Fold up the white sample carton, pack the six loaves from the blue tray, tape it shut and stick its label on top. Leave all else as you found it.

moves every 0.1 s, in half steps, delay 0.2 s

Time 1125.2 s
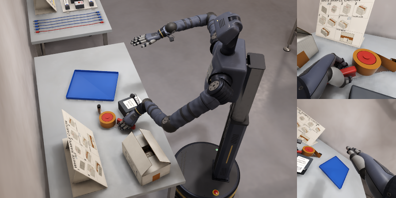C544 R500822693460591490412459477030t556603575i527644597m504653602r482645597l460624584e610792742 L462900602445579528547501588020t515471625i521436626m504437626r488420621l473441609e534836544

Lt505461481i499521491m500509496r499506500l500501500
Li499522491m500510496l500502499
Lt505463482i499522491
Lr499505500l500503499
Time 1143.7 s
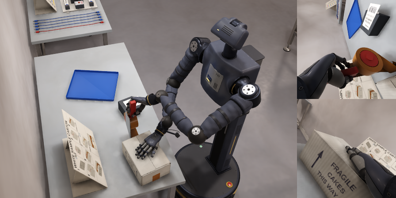C544 R507895534472589465444455431031t558603574i527644597m504654602r482645597l460622587e546854647 L480844570441568456560500420015t518472624i528442624m504442623r489455612l478453605e564809504

Ri500496505r501496504l501500498 L504498486476522479500
Rl500501497 L504498486475522477500t495465485i492523490l501500500
Rl500501496 L504496486475520477500m500502499
Rt499500501l500502496 L504490488476518481500t491468485
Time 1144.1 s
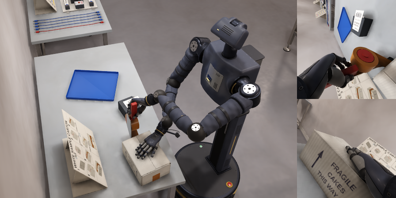C544 R507895534472589465444455431031t558603574i526644596m504654601r482645597l460622586e546854647 L481845569442568455547482413015t523470624i528439625m504442623r489459610l478455604e562801502

R500528506t498500501l500502495 L504486492482514485500t490471487i499529488r501503496
Rt497500501r501495505l500501499 L500486494488508489500t489473488i501530487r500501498
Rt496500501l500500502 L498490494491504492500
Rr501495506l500500502 Lm500501499r500503497
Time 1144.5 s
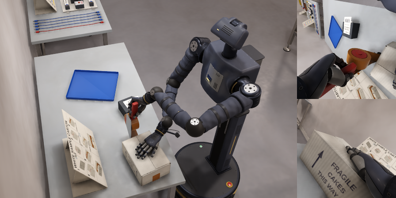C544 R507895534472589465443455431031t557603574i526644596m504654601r482645597l460624582e546854647 L482843567445568453532465412013t525466623i519434626m503441624r490462607l478456604e559793503

Rt497500501m500493507r501494506l500498503 L501498491t485472488r501505495
Rt497501501r500494507l500499501 Lm500499500r501506493
Rm500493508r500495506 Lt484472488i494531486m500501500r501507493
Rm500493508r500494507l500499500 Lr501507493
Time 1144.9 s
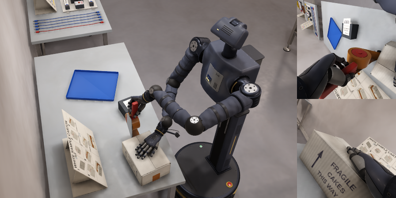C544 R507895534473589465443455431030t554604574i527644596m505654601r483645597l460625583e546854647 L482842568445569453530463412013t528467624i525435626m504443623r490462607l478456604e558791504

Rt496501501i500495505r501494506l500499501 Lr502507493
hold
Rt497500501m501493508 L499498490494502496500
Rt498500501i501495505 L498492488492504494500
